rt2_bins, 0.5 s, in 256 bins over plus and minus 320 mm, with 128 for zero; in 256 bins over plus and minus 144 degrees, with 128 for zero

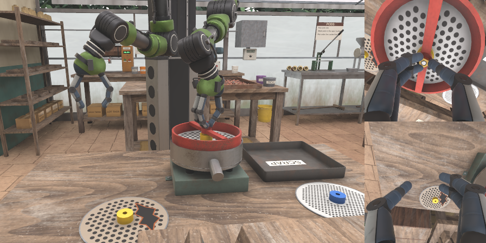R 196 -513 1032, 0 0 -100, 27 96 0, 50, tips 0 -34 146, 12 33 147, -12 33 147. L 404 -226 968, -1 -8 -100, 11 99 -8, 7, tips 0 13 145, 12 -12 145, -12 -10 146. Base. Camera 1016 -774 1189, -78 57 -26, 59 81 0

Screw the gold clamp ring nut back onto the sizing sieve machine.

0 128 128 128 128 128 128 154 128 128 128 128 128 128 128 128 128 129 127 128 128 128 71 255 128 128 128 128 128 128 128 128 128 128 128 128
